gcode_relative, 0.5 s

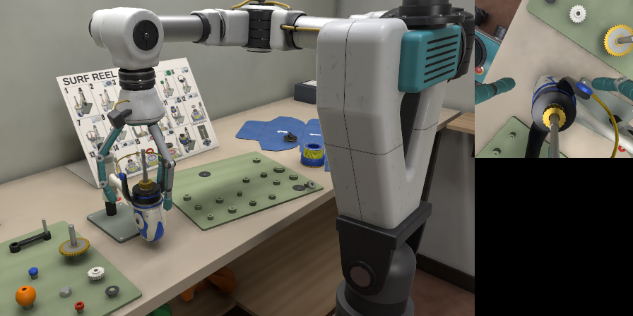R 400 154 113, 0 1 -100, 100 -1 0, 108, tips 0 -61 199, 52 30 199, -52 30 200. Camera -204 550 486, 63 -67 -39, -73 -69 1

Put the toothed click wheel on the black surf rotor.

G91 G1 X0.0 Y0.0 Z29.1 A0.0 B0.0 C0.0 S114.3
